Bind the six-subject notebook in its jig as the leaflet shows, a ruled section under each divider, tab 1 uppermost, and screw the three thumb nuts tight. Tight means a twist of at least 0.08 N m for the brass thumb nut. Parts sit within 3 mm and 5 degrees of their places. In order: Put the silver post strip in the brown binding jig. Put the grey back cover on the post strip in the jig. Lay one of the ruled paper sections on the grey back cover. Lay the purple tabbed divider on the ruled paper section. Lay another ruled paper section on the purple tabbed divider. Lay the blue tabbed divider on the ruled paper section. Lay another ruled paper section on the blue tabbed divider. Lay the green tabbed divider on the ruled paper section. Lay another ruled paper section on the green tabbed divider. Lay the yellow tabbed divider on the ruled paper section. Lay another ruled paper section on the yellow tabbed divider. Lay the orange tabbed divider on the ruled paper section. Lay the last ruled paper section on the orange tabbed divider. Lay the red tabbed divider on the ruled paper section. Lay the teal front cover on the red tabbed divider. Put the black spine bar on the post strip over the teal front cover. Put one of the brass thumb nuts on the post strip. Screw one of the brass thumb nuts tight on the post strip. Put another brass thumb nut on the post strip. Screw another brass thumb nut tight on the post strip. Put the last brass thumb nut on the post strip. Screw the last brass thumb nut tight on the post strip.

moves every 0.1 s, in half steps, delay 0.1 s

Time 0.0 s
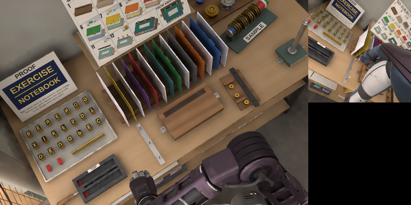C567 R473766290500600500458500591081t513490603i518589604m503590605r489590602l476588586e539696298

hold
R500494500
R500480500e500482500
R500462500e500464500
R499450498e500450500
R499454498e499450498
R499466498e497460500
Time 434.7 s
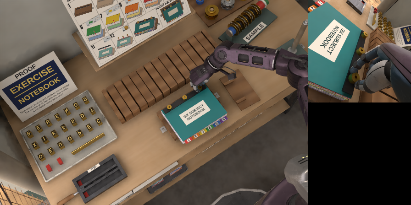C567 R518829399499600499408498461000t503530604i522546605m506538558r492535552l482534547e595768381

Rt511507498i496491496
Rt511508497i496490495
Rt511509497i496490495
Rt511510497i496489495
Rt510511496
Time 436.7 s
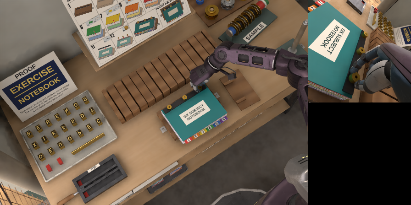C567 R519830399499600499408498461000t503530604i522546605m506538558r492535552l482534547e595768381

Rt511508498
Rt511509497i496490495
Rt511510496i496489495
Rt511511496
Ri497488495
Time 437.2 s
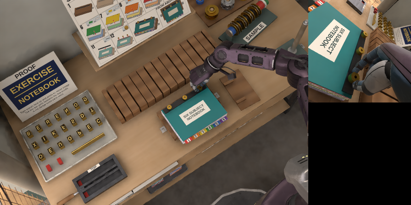C567 R518830399499600499408498461003t506528604i518548605m506538558r492535552l482534547e595768381

hold
hold
Rt503497500i499503500
Rt502495500i499506500
Rt501495500i500505500
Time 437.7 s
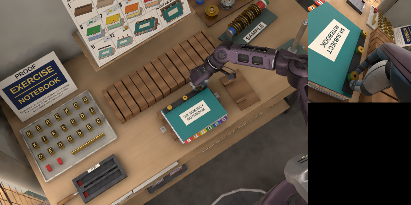C567 R519830399499600499408498461007t512525604i513550605m506538558r492535552l482534547e595768381

Rt496498500i505503500
Rt490502500i509499500
Rt488505500i511495500
Rt492507500i508494500
Rt499509499i501492499
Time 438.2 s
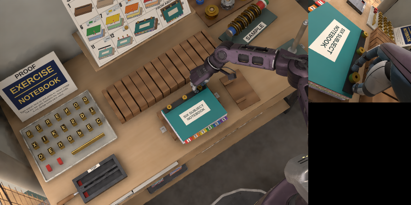C567 R519830399499600499408498461008t502524604i523551605m506538558r492535552l482534547e595768381

Rt507511498i495489497
Rt510512498i493487496
Rt511507499i495490497
Ri496491496
Rt511508498i496491495
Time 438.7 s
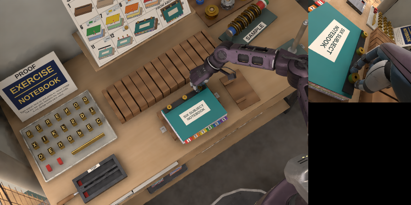C567 R518830399499600499408498461000t504530604i522547606m506538558r492535552l482534547e595768381

hold
Rt511509497i496489495
Rt511510496i496489495
Rt511511496i496488495
hold
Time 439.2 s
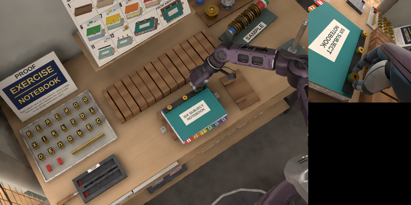C567 R518830399499600499408498461003t508527604i517549605m506538558r492535552l482534547e595768381

hold
Rt504498500i499502500
Rt503495500i499505500
Ri499505500
Rt498497500i502503500
